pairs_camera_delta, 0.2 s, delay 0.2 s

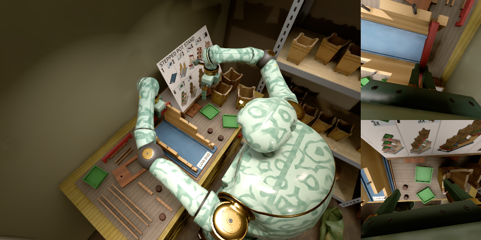R 146 -158 993, 3 58 82, 46 -73 50, 110. L -116 -27 958, 8 52 85, -79 -48 38, 9. Base. Camera 1739, -3 -57 -82

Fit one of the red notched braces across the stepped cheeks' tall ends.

R: position x=-1 y=-1 z=+1 rotation rx=+0.0 ry=+0.0 rz=+0.0 | L: position x=-2 y=-16 z=-23 rotation rx=-0.4 ry=+0.1 rz=+0.2 grip=-9 | base forward=+0 left=+0 turn_left=+0.0
